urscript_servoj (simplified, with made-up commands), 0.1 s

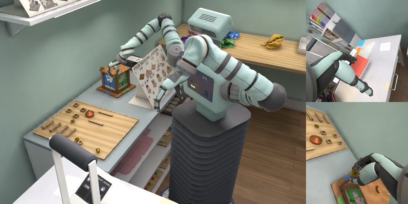R joints 77 134 -105 125 -135 47 -119, 271 -583 180, -1 0 -100, 71 -71 -1, 17, tips 12 25 104, 20 53 105, 6 55 105. L joints 114 80 -65 97 131 -113 81, 470 260 512, 0 0 -100, -100 0 0, 81, tips 13 10 103, 18 -89 104, 3 -90 105. Torso joints 308. Base. Camera 952 886 1036, -46 -69 -55, -83 55 0
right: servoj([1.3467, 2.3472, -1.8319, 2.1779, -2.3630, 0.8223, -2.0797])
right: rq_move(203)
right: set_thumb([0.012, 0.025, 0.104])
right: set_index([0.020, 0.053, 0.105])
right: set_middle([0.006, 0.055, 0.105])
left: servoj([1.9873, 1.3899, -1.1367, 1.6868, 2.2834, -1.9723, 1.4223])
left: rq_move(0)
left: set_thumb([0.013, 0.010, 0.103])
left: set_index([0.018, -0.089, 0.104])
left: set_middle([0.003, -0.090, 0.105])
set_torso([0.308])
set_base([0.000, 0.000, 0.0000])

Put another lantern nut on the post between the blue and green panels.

right: servoj([1.3184, 2.4369, -1.8253, 2.0723, -2.0265, 0.6375, -2.4732])
right: rq_move(249)
right: set_thumb([0.013, 0.038, 0.100])
right: set_index([0.020, 0.049, 0.104])
right: set_middle([0.005, 0.048, 0.102])
left: servoj([1.9876, 1.3882, -1.1370, 1.6846, 2.2825, -1.9727, 1.4216])
